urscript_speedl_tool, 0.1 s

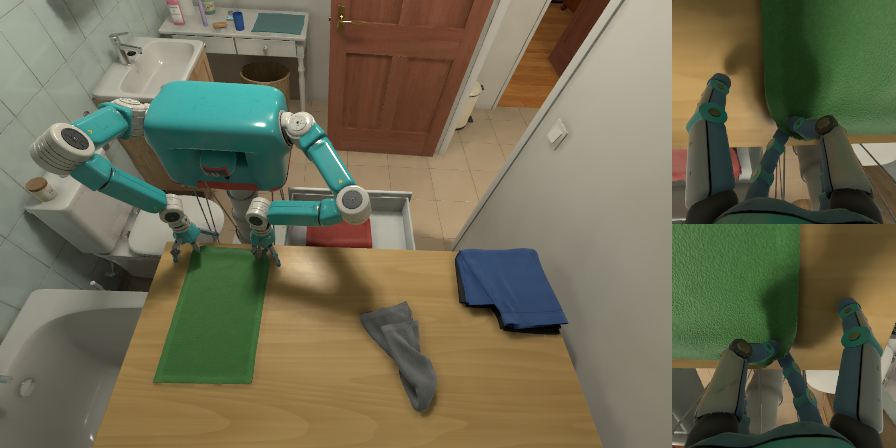R -452 1015 582, 5 100 -5, -67 7 74, 0, tips 0 -15 122, 75 0 122, 0 -2 122, -84 0 118. L -208 1013 576, -5 100 -5, -71 -7 -70, 1, tips 0 15 122, 75 0 122, 0 1 123, -77 0 122. Base. Camera 1881, 4 82 57, 100 -4 0

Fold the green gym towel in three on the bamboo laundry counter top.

speedl(in_tool([-0.006, -0.003, -0.086, -0.02, 0.07, 0.17]), a=5) # right
rq_move(255) # right
set_thumb([0.000, 0.000, 0.000]) # right
set_index([0.000, 0.000, 0.000]) # right
set_middle([0.000, 0.000, 0.000]) # right
set_ring([0.000, 0.000, 0.000]) # right
speedl(in_tool([-0.001, 0.010, -0.088, 0.04, -0.07, -0.10]), a=5) # left
rq_move(255) # left
set_thumb([0.000, 0.000, 0.000]) # left
set_index([0.000, 0.000, 0.000]) # left
set_middle([0.000, 0.000, 0.000]) # left
set_ring([0.000, 0.000, 0.000]) # left
set_base([0.000, 0.000, 0.00])
